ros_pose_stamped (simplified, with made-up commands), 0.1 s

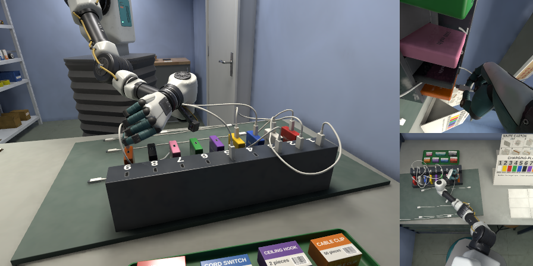R 399 -632 145, -72 -57 -40, 56 -81 15, 0, tips 17 37 105, 19 56 108, 6 45 63, -10 43 56, -22 42 51. Base. Camera 684 -1014 347, -25 89 -39, 96 27 -2
pose: {position: {x: 0.3993, y: -0.6317, z: 0.1450}, orientation: {x: 0.809, y: 0.209, z: -0.503, w: 0.222}}
gripper: {position: 0.0000}
thumb: {thumb_x: 0.0170, thumb_y: 0.0365, thumb_z: 0.1048}
index: {index_x: 0.0186, index_y: 0.0561, index_z: 0.1079}
middle: {middle_x: 0.0065, middle_y: 0.0447, middle_z: 0.0628}
ring: {ring_x: -0.0100, ring_y: 0.0427, ring_z: 0.0556}
little: {little_x: -0.0220, little_y: 0.0421, little_z: 0.0505}
base: {forward: 0.0000, left: 0.0000, turn_left: 0.000}

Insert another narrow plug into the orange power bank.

pose: {position: {x: 0.3992, y: -0.6312, z: 0.1430}, orientation: {x: 0.809, y: 0.209, z: -0.503, w: 0.222}}
gripper: {position: 0.0004}
thumb: {thumb_x: 0.0211, thumb_y: 0.0591, thumb_z: 0.0901}
index: {index_x: 0.0239, index_y: 0.0338, index_z: 0.0914}
middle: {middle_x: 0.0065, middle_y: 0.0447, middle_z: 0.0627}
ring: {ring_x: -0.0101, ring_y: 0.0428, ring_z: 0.0554}
little: {little_x: -0.0216, little_y: 0.0422, little_z: 0.0505}
base: {forward: 0.0001, left: 0.0000, turn_left: 0.000}
